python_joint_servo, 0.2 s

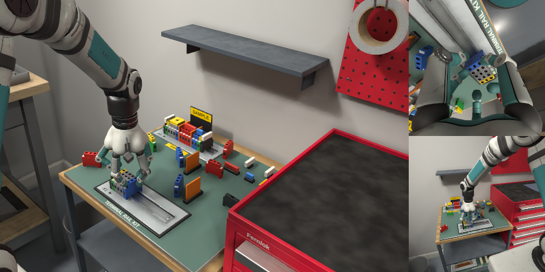R joints -23 22 111 0 48 -63, 513 196 77, -1 0 -100, 7 100 0, 44, tips 0 -37 147, 24 -9 148, 16 22 108, -16 22 108, -24 -9 147. Torso joints 594. Base. Camera 4 -411 650, 70 51 -50, 61 -80 3
arm.servo_j([-0.404, 0.382, 1.930, 0.005, 0.833, -1.104])
arm.gripper.move(0.044)
arm.move_thumb(0.000, -0.037, 0.147)
arm.move_index(0.024, -0.009, 0.148)
arm.move_middle(0.016, 0.022, 0.108)
arm.move_ring(-0.016, 0.022, 0.108)
arm.move_little(-0.024, -0.009, 0.147)
torso.move(0.594)
base.move(0.000, 0.000, 0.000)

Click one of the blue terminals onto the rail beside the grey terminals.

arm.servo_j([-0.398, 0.359, 1.928, 0.005, 0.856, -1.110])
arm.gripper.move(0.045)
arm.move_index(0.016, -0.008, 0.144)
arm.move_little(-0.018, -0.008, 0.145)
